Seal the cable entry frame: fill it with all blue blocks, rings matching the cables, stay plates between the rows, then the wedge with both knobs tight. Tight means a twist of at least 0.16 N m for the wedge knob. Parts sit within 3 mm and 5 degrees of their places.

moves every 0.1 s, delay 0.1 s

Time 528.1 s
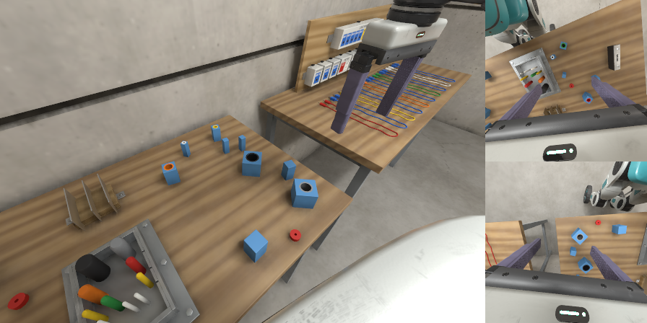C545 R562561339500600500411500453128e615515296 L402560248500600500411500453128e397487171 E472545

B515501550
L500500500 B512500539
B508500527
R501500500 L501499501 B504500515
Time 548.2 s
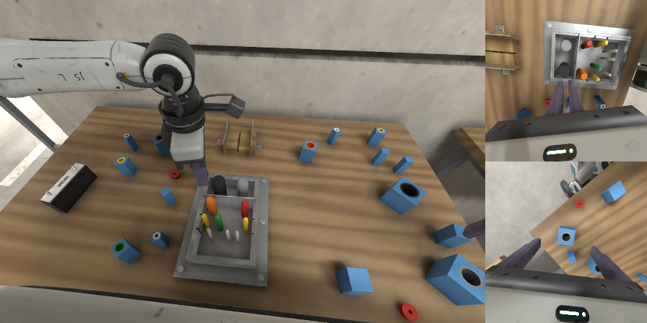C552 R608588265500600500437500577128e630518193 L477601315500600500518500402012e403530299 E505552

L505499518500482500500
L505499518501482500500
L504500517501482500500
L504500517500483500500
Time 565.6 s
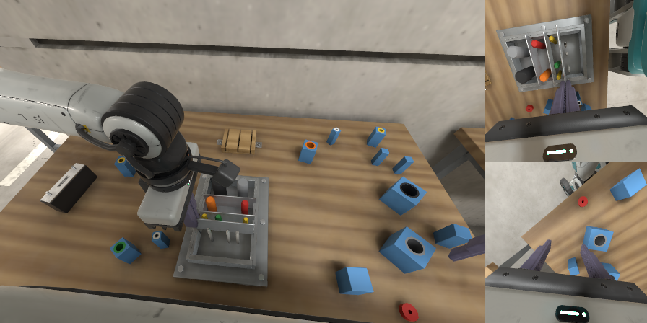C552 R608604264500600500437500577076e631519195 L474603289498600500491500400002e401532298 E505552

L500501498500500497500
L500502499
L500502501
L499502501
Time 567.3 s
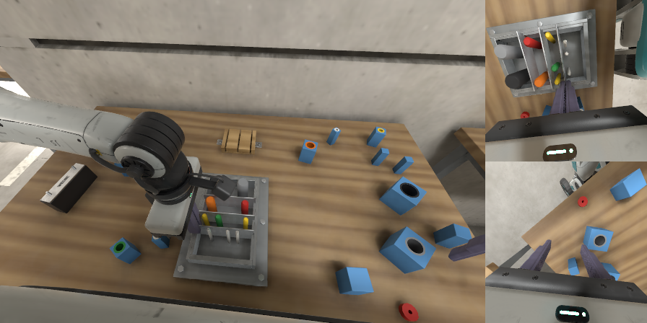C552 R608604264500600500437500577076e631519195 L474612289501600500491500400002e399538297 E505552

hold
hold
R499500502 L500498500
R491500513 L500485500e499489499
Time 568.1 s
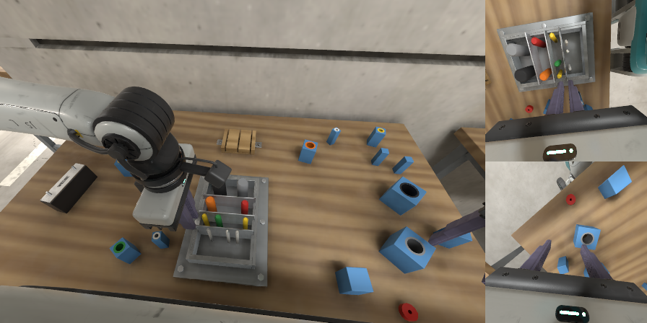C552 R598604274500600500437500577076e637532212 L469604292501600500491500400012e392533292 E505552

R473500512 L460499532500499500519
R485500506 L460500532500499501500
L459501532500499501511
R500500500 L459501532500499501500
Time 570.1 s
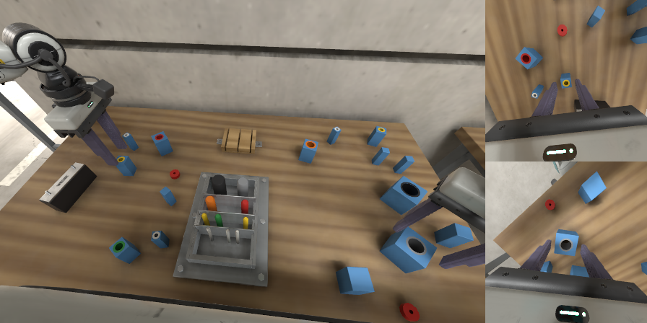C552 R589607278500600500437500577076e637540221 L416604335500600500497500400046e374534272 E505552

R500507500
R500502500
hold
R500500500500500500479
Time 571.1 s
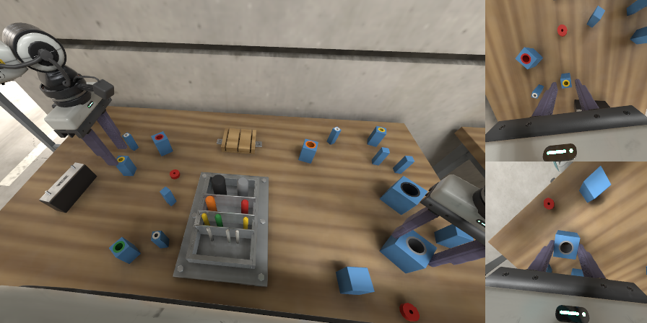C552 R589610278500600500437500577059e637541221 L416604335500600500497500400046e374534272 E505552

R491474504501505500490
R481465508500508499490e498511528
R469468512499510499500e493523548
R461475516500511500500e485525560
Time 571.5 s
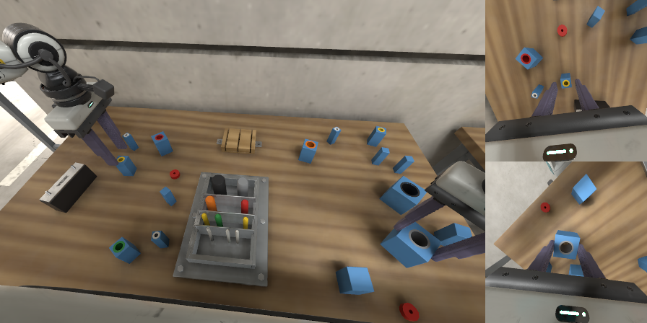C552 R583600281501600500444500583059e636547233 L416604335500600500497500400046e374534273 E505552

R457481517500511501500e480515561
R455485518500511501500e477499559
R454489518500511500500e477487554
R453492518500511500500e475479549
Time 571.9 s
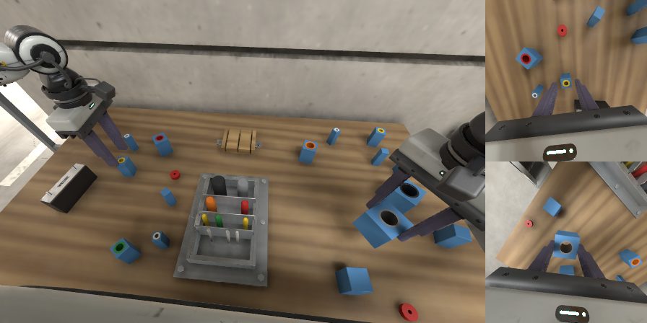C552 R567593287500600500457500590059e629550253 L416605335500600500497500400046e374535272 E505552

R453493518501511501500e471476544
R453494519501511501500e470473539
R453495519501511501500e465479537
R453496519501511501500e462482533
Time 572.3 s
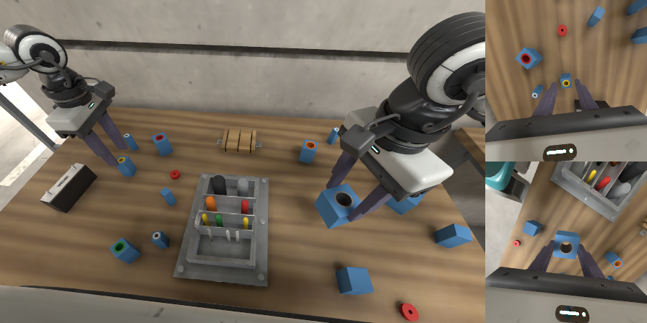C552 R546590295501600500472500596059e616540274 L416604335500600500497500400046e374535272 E505552

R453497519500511501500e462484529
R453497519500511501500e460488526
R453499519501510501500e458493523
R453499519501510501500e456495520
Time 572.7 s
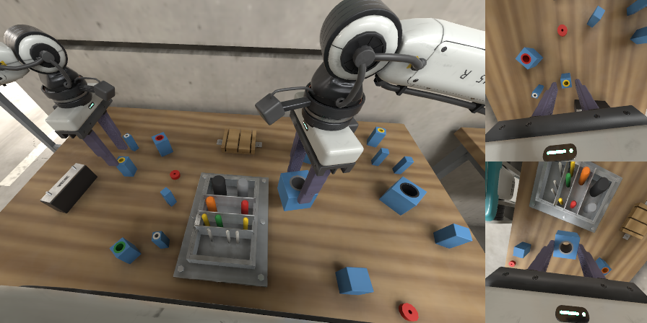C552 R523589304501600499490501600059e593532290 L416604335500600500497500400046e374535272 E505552

R453499519501511501500e455498517
R457499517501510501500
R465500514501508501500
R477499509501505501500
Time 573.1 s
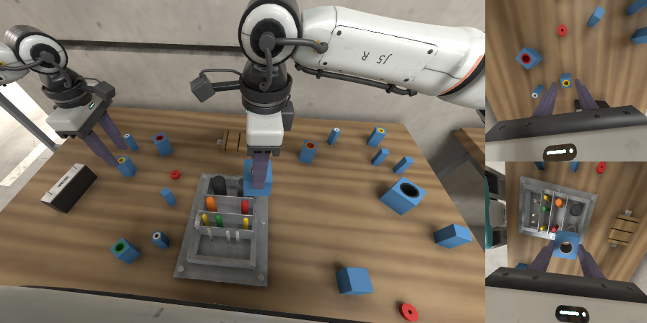C552 R504589312501600500506500600059e575531296 L416605335500600500497500400046e374535272 E505552

R490499504
hold
hold
hold
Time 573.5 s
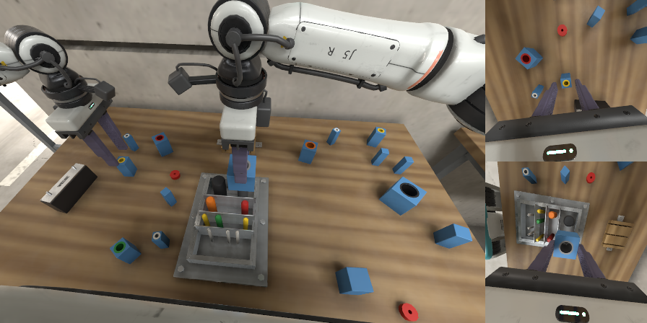C552 R500589314500600501509499600059e572531296 L416605335500600500497500400046e374535272 E505552

R500506500499500500500 L499508500
R500513500 L498515500500501500500
R500516500 L498517500
R500516500 L499513500
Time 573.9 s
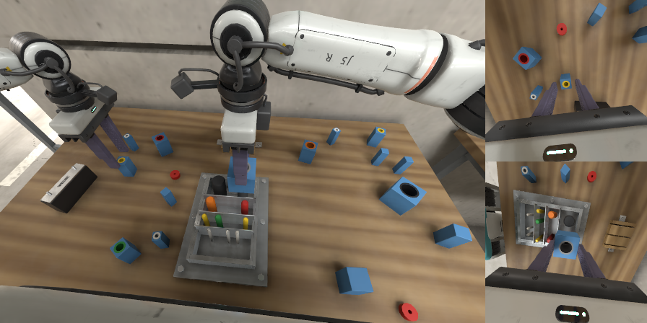C552 R500592314500600500509500600059e572533296 L416608335500600500496500400046e374536272 E505551

R500521500 L500507500
R500527500
R500527500
R500523500
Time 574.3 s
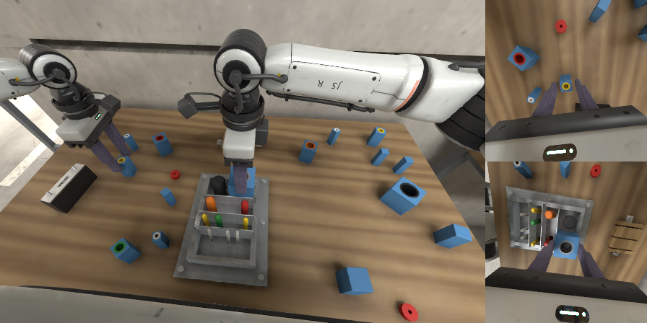C552 R500603314500600500509500600059e573539296 L416611335500600500496500400046e374537272 E505552

R500513500
R500504500
hold
hold
R500501500500500500510 L500500500500500500479
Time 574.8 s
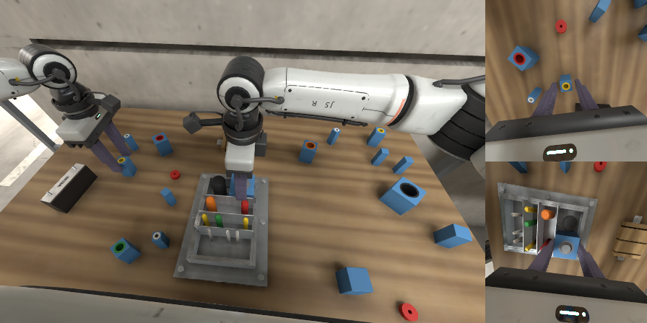C552 R500608314500600500509500600059e573541296 L416611335500600500496500400046e374537272 E505552

R500501500500500499503
hold
hold
hold
hold
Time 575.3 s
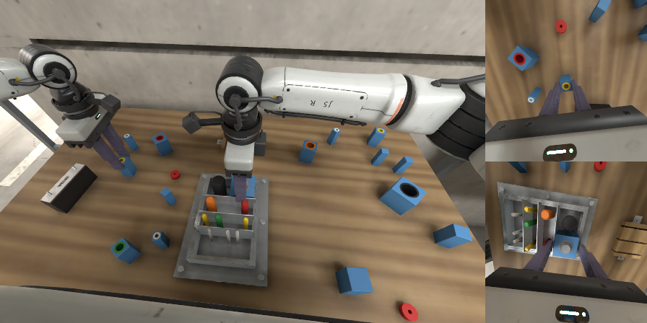C552 R500608314501600499509501600062e572541296 L416611335500600500496500400029e374537272 E505552

hold
hold
R502494502500501500500 L503490498500501500490
R506482505500502500500 L507473495
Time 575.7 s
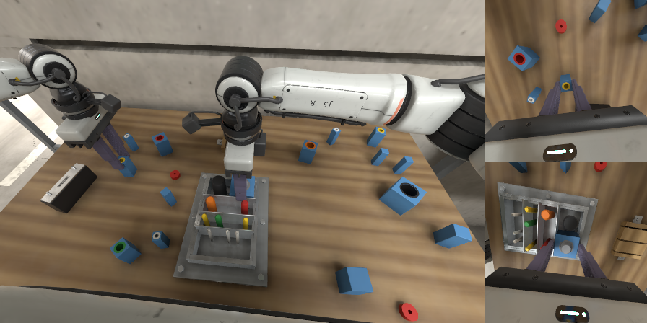C552 R500607314501600499509501600062e573540296 L416610334500600500495500400029e374536272 E505552

R517477512501503500500 L516462489
R530485520501505500500 L527464482
R538494526500506500497 L536473477
R541498529499507500500 L540480474499501500500
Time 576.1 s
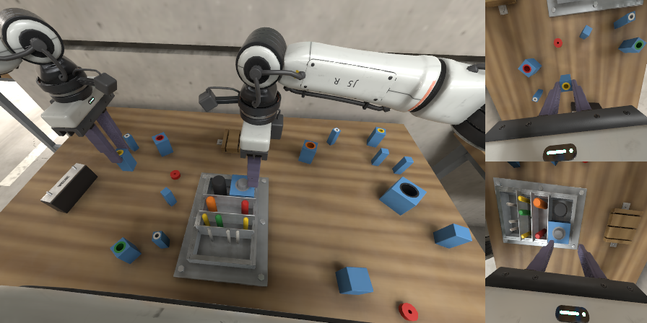C552 R512600322500600500516500599062e581537294 L427595327500600501495501400029e375533273 E505551

R540499529500507500500 L542485472
R540499528501506500500 L543490471e512491515
R540500528501506500497 L544492471500501499500e515490517
R541501529500507500500 L544494471e517492519
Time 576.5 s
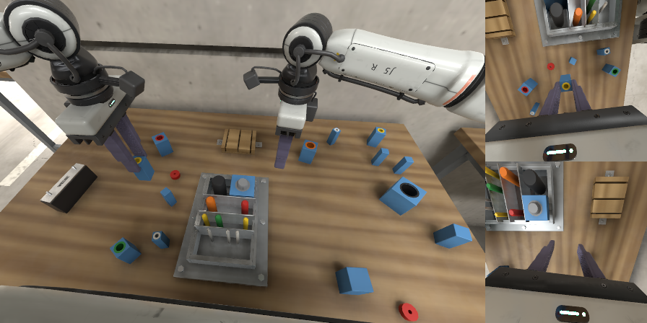C552 R529600334500600500525500597056e590537291 L445590315500600501494501400029e380529279 E505552

R540502528500507500500 L543496471499501499500e522491522
R540504528500507499500 L543497471e525492524
R535507525501506499500 L544498471499501500500e530491526
R527510519501505500500 L544499470
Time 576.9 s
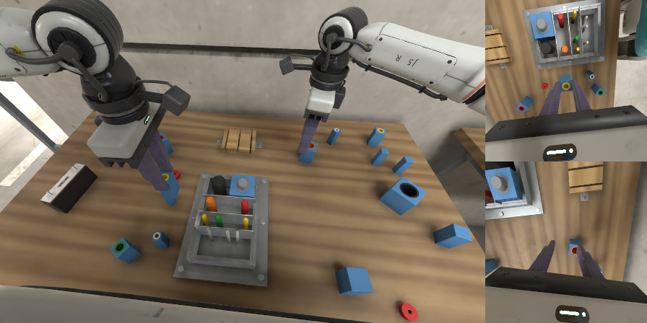C552 R546602346500600499535501594056e594538289 L465589302500600500492500400029e391525290 E505551

R518509512501503500500 L540500473500501499500
L533500478
R501501501 L521500485
L509500493
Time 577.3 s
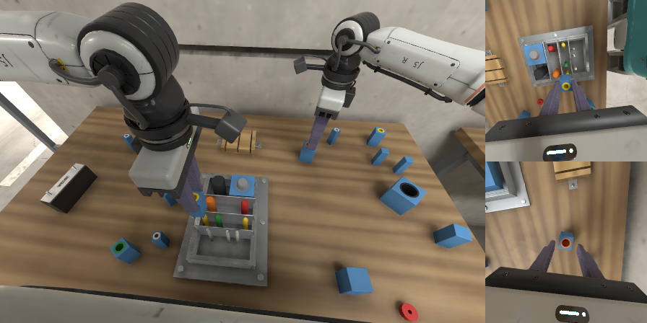C552 R551604349500600500538500593056e595538289 L479589293500600500491500400029e404522298 E505552

hold
R499500500
hold
R499504500 L500503501
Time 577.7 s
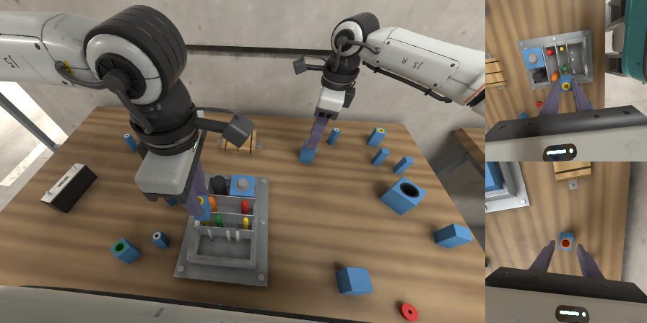C552 R551604349500600500538500593056e595539289 L479589292501600500491500400029e404522298 E505552

R499512499 L501510501500500501500
R499517499 L501515501
R500515500 L501516501
R500510500 L500519500
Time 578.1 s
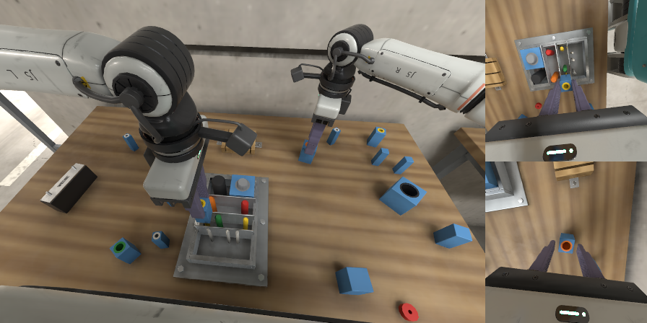C552 R550610349500600500538500593056e595541289 L479594293499600500491500400029e405525299 E505552

L500524500
L500527500
L500527500
L500520500
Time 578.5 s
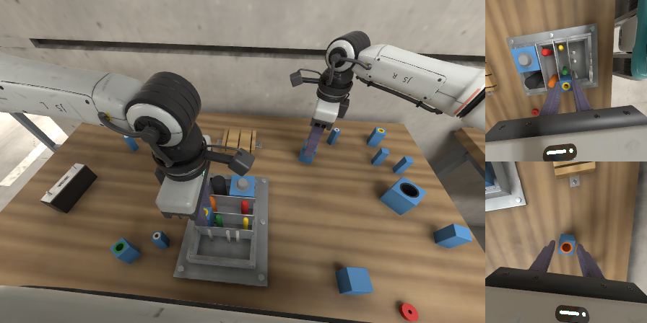C552 R550611349500600500538500593056e595542289 L479606293500600500491500400029e405532300 E505552

L500509500
R500500500
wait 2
R500500500500500500479 L500500500500500500510
L500500500500500500504
hold
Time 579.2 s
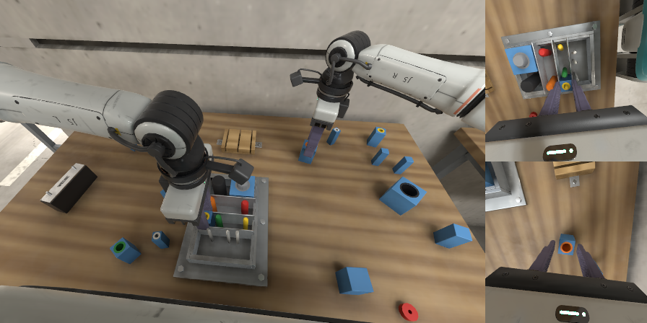C552 R550611349500600500538500593056e595542289 L479608293500600500491500400029e405533300 E505552

hold
hold
hold
L500492500
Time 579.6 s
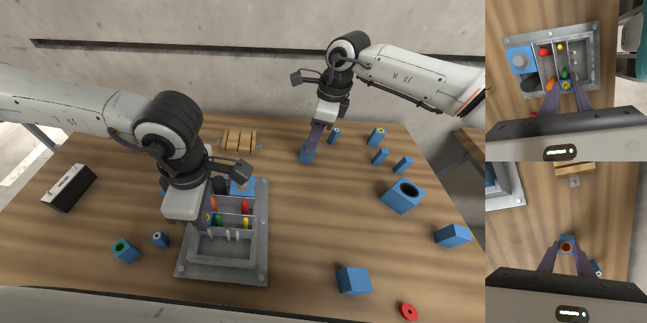C552 R550611349500600500538500593039e595542289 L479608293500600500491500400032e405533300 E505552

L500476501e498483498
R498490499500499500490 L493472511500497500500
R496472497500497500500 L481482529500492500500
R488460493500496500500 L472493541500488500505
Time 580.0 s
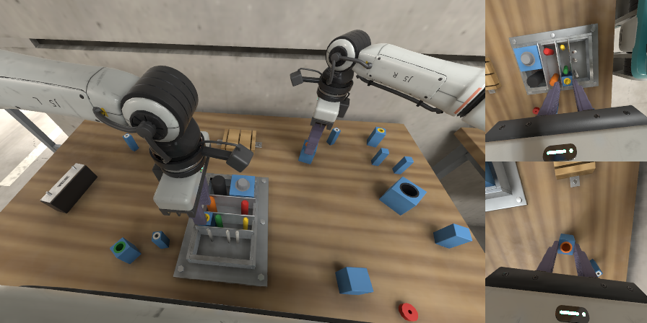C552 R550610349500600500537500593039e595541289 L478600294500600500493500400033e403528299 E505552

R478459486500496500500 L470497545500487500500
R470466479499496500500 L470499546500487500513
R464475475499495500500 L470500546500486500500
R460483473500495500500 L470500545501486501521
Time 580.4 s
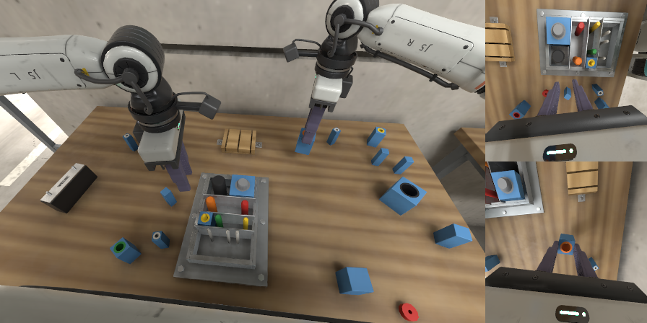C552 R541593343500600500531500595039e594534289 L466598313500600499512499401033e393529293 E505552

R458488472500496500500 L470500545501487501500
R458492471499496500500 L471501545501487500503
R458496471499495500500 L471502546501487500500e500499500
R457499471500495500500 L470504546501487501500
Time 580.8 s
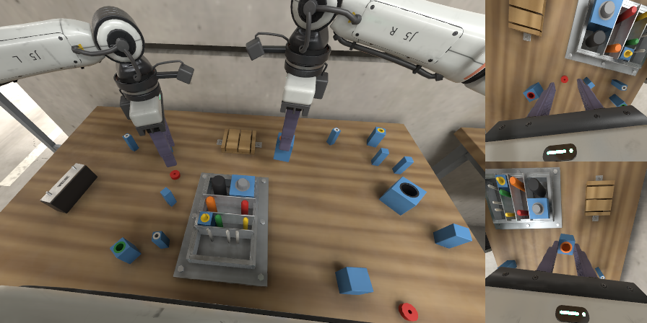C552 R524587331500600500525500597039e587531292 L453598333500600499532499405057e391531291 E505552

R457500471500495501500 L471505546501487501500
R457500471499495501500 L475510540501488500500
R457500471499496500500 L481514531501490500500
R457501471500496500500 L488513520501493501500
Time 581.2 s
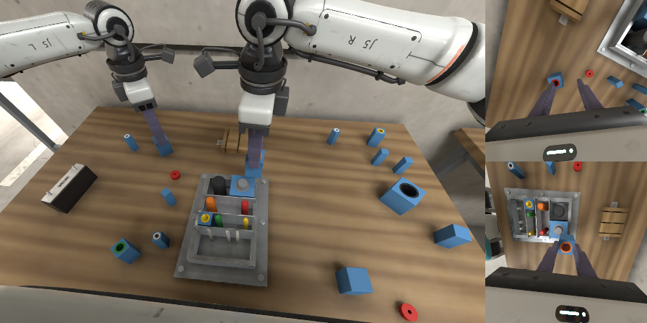C552 R502587316500600500517500599039e572530296 L439602353500600499551499414057e395533294 E505552

R458501471500495501500 L495507509
R462502474500496501500
R468503478500497500500
R479503485500498500500
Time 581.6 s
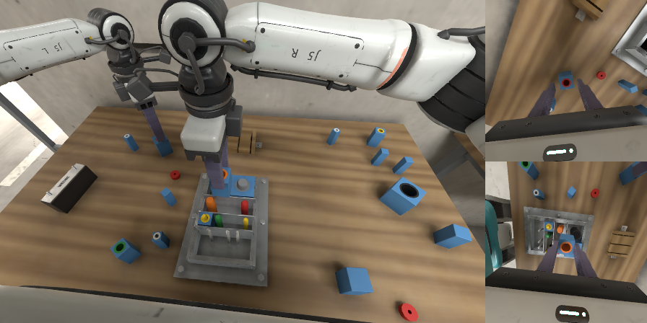C552 R487588306500600500511500599039e561530297 L437604357500600499555500417057e396533295 E505552

R491501494
hold
hold
hold
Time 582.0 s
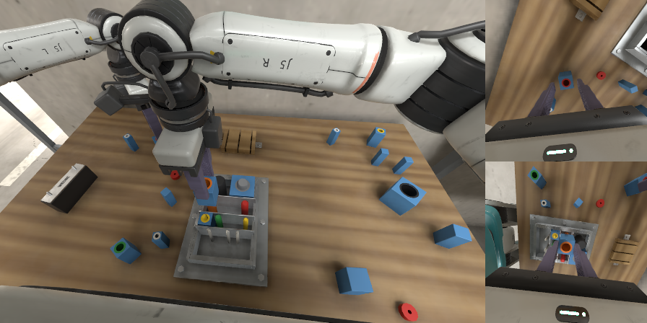C552 R481589302500600500509500600039e555530297 L437604357499600500555500416057e395533295 E505552

R500507500500499500500 L499508500500499499500
R501513500 L498515499500497499500
R501516500 L498517499
R500516500 L500513500
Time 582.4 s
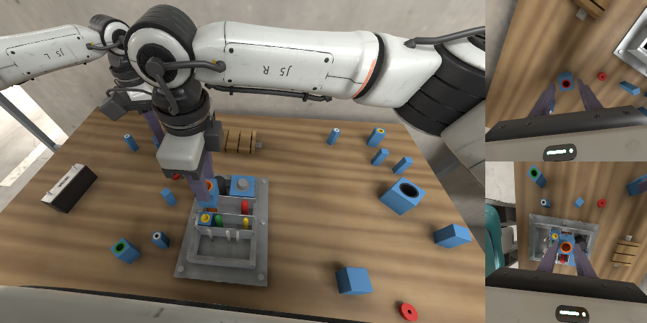C552 R481592302500600500508500600039e556532297 L436609357500600500557500418057e395536294 E505552

R500521500 L500508500
R500525500
R500526500
R500523500
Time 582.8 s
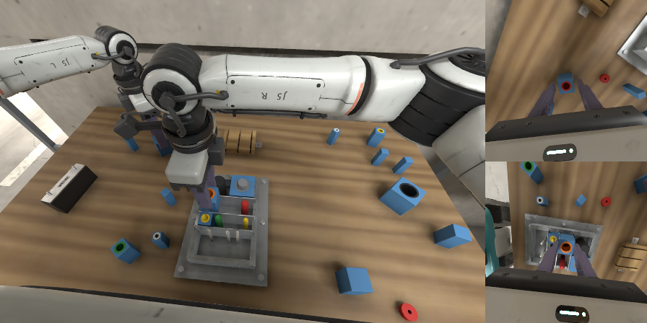C552 R481602302500600500508500600039e556537297 L436611357500600500557500418057e395536294 E505552

R500514499
hold
hold
R500500500500500500510 L500500500500500500479
R500500500500500500504
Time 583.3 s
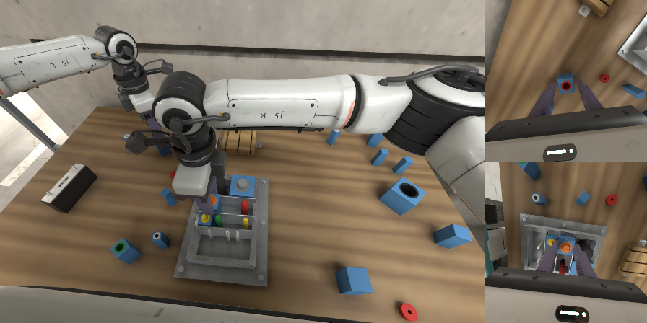C552 R481607302500600500508500600039e556539297 L436611357500600500557500418057e395536294 E505552

hold
hold
hold
hold
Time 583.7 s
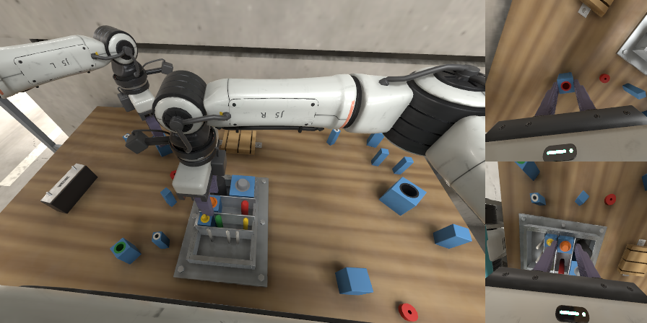C552 R482607302500600500509500600047e556539297 L436611357500600500557500418039e395536294 E505552

hold
hold
R502493500
R505480501500499500500
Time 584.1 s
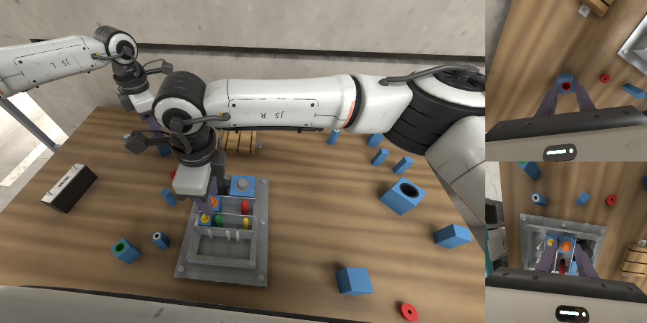C552 R482606302500600500509500600043e557539297 L436611357500600500557500418039e395536294 E505552

R518476502500497500500 L503490498500502500490
R536485503500494500500 L507473494500505500500
R549494504500491500500 L515463487500508500500
R553498504500490500500 L525466478500510500500
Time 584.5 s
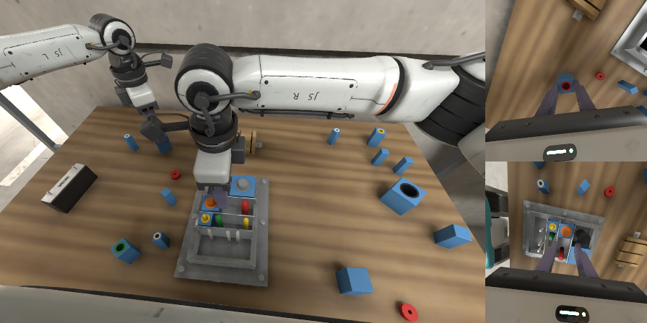C552 R496599303500600500500500600043e570535297 L440602354501600500551500414039e394533294 E505552

R552499504499491499507 L532474472500511500500
R552499504499491499500 L535480469500511500500e505487502
R552499504499491500514 L537485467499511500500
R553500504500491500500 L538489466499511500500
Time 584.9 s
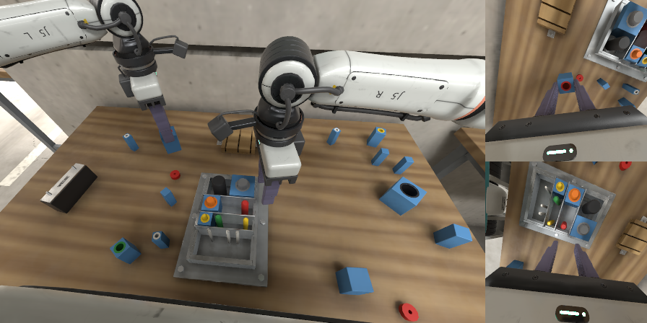C552 R516598305500600500487500599049e587535292 L452593343500600501538501408039e395528293 E505552

R553500504500491499507 L539492467499511500500
R552500504500491499500 L539494467499511500500
R552500504499491499507 L538495466500511500500
R552500504499491499500e535497469 L538496466500511500500
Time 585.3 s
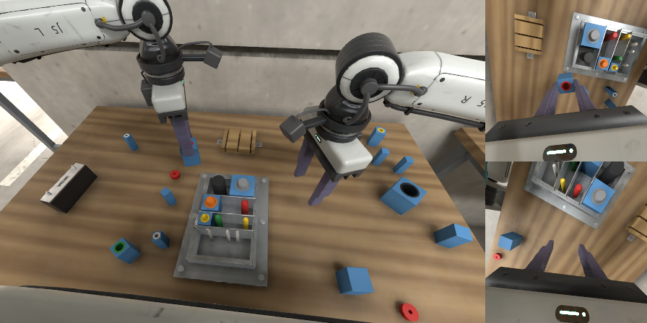C552 R541598307500600500472500596071e611537278 L471589326499600501520501402039e402525298 E505552

R552500504500491500505 L539497466499511499500
R552501504500491500500 L539498466499511499500
R552501504500491499500 L539499466500510500500e530492511
R552501505500491499500 L539499466500510500500
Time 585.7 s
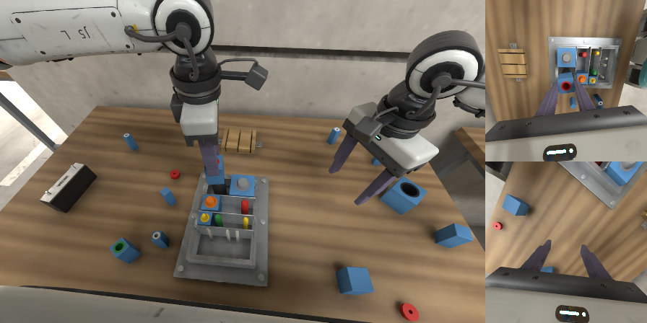C552 R564598308500600500459500591076e624536263 L488588311500600501504501400039e414522303 E505552

R552502504500491499500 L535500469499510500500
R552503504500491500500 L529500475499509499500
R552504505500490500500 L519500484500506499500
R552505504500490499500 L508500493
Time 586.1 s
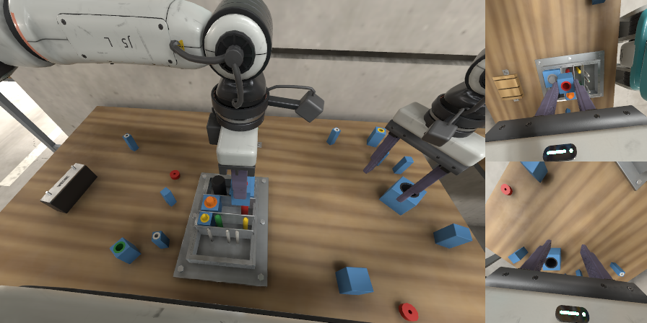C552 R587600310499600500447500585076e631537250 L501589301500600500491500400039e426521306 E505552

R546508503500492499500
R536512503500493499500
R523510502500495499500
R510505501
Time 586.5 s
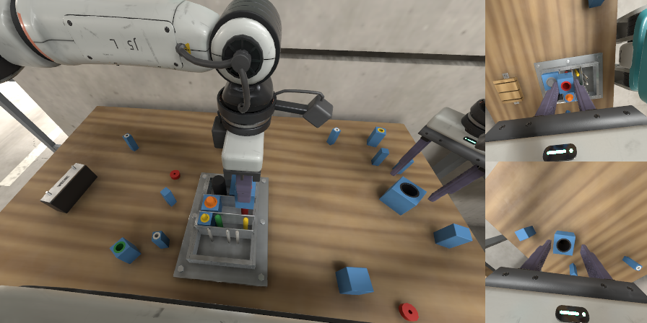C552 R602604311500600499439500579076e634538244 L501589300500600501491501400039e426521306 E505552

hold
hold
L500499500
R500504500 L500503500
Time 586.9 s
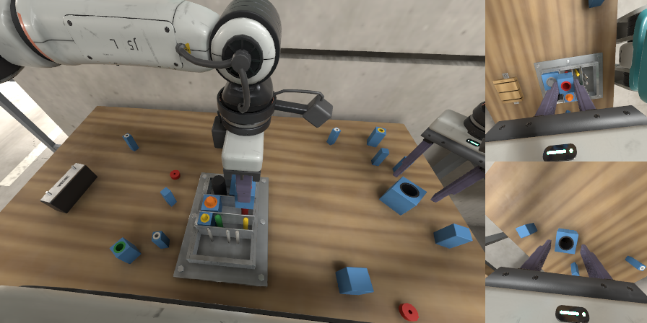C552 R604604312500600499438501579076e634539243 L501589300500600500491500400039e426521306 E505552

R499512500501500500500 L500509500
R499516499 L500514500499500500500
R499515499 L500516500
R500510500 L500519500
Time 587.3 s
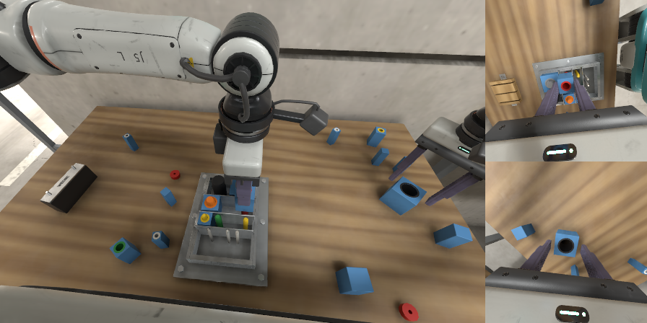C552 R603610311500600500438500579076e634540243 L501594300500600500491500400039e426524306 E505552

L500523499
R500501500 L500525499
L500525500
L500519500
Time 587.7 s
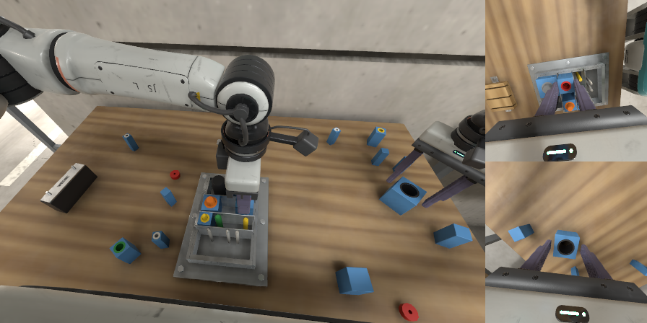C552 R603611312500600500438500579076e634540243 L501605300500600500491500400039e427530307 E505552

L500509500
hold
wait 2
R500500500500500500479 L500500500500500500510
L500501500500500500504
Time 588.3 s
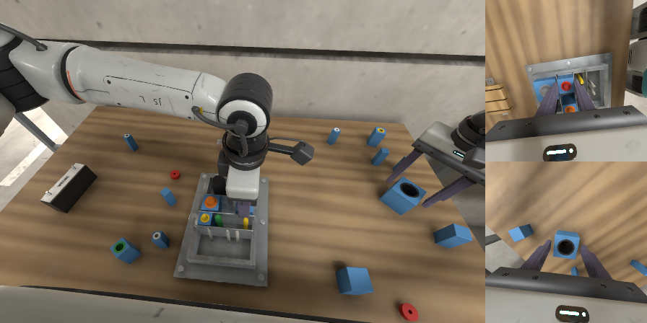C552 R603611312500600500438500579076e634540243 L501607300500600500491500400039e427531307 E505552

hold
hold
hold
hold
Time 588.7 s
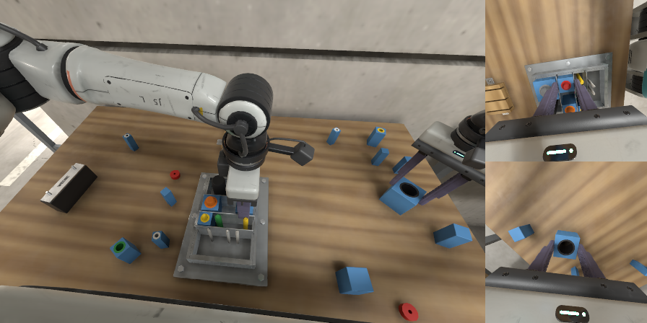C552 R603611311500600500438500579059e634540243 L501607300500600500491500400043e427531307 E505552

R496491500500502500490 L497494502
R487473501500505500490e499491506 L491481506500501500500
R474463502500507500490e496488514 L480477514500503500500
R460467501500508500500e492491521 L465487522499505500500
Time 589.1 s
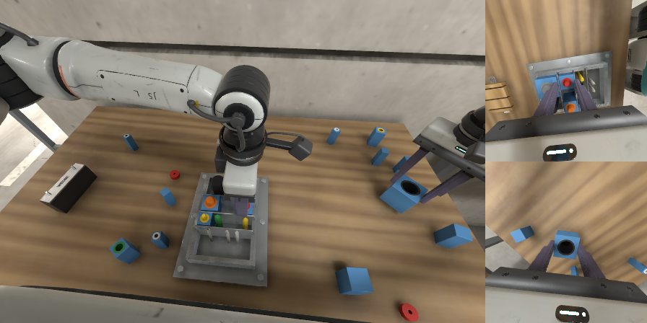C552 R601606311500600500441500581059e633539244 L499603301500600500490500400043e425529307 E505552

R452476501500509500500e489494526 L456496529500506500500
R448482502500510500500e485494532 L452499530500506500500
R447486502499510501500e482494534 L453499530500506500497
R446489502500509501500e480494534 L453499530500506501500
